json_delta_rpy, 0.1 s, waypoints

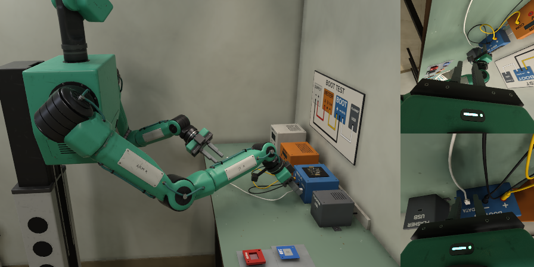R 797 20 867, 65 0 -76, 0 100 -1, 29. L 510 135 960, 70 -49 -52, 71 44 55, 24. Base. Camera 363 -1129 1530, 6 94 -34, 100 -7 -2

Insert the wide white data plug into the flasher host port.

{"right": {"position": {"x": -0.3, "y": -0.5, "z": -0.4}, "rotation": {"roll": 0.2, "pitch": -0.8, "yaw": 0.2}}, "left": {"position": {"x": 11.4, "y": 19.3, "z": -20.0}, "rotation": {"roll": 5.4, "pitch": 3.8, "yaw": -1.3}}, "base": {"forward": -0.4, "left": 0.0, "turn_left": 0.0}}
